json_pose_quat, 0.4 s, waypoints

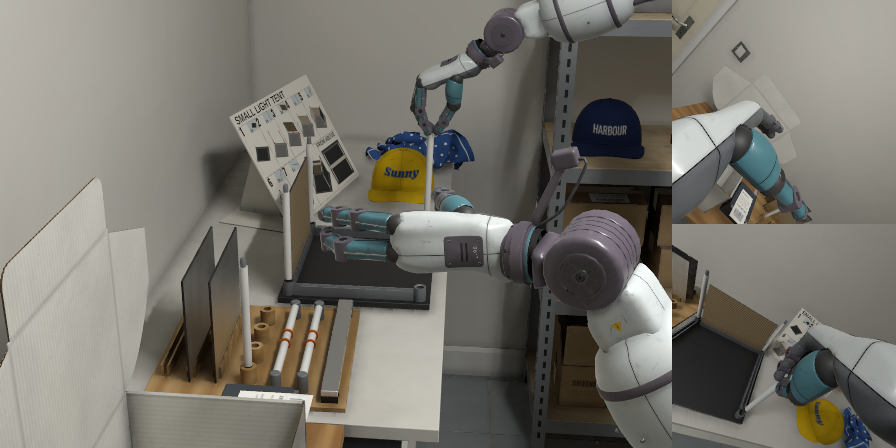R 456 -871 1059, 9 -7 -99, 95 -29 11, 0, tips 22 49 153, 34 67 154, 9 67 154. L 633 106 1259, 38 -92 -9, -92 -39 6, 119, tips 21 13 152, 30 -130 154, 6 -130 154. Base. Camera 723 1174 1685, -3 -92 -38, -100 3 -1
{"right": {"position": [0.456, -0.871, 1.059], "rotation": [0.055, 0.802, 0.595, 0.017], "gripper": 0.000, "thumb": [0.022, 0.049, 0.153], "index": [0.034, 0.067, 0.154], "middle": [0.009, 0.067, 0.154]}, "left": {"position": [0.633, 0.106, 1.259], "rotation": [0.390, 0.626, -0.394, 0.549], "gripper": 0.119, "thumb": [0.021, 0.013, 0.152], "index": [0.030, -0.130, 0.154], "middle": [0.006, -0.130, 0.154]}, "base": [0.000, 0.000, 0.000]}

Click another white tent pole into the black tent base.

{"right": {"position": [0.456, -0.871, 1.042], "gripper": 0.001, "thumb": [0.022, 0.053, 0.152], "index": [0.033, 0.065, 0.153], "middle": [0.009, 0.066, 0.153]}}
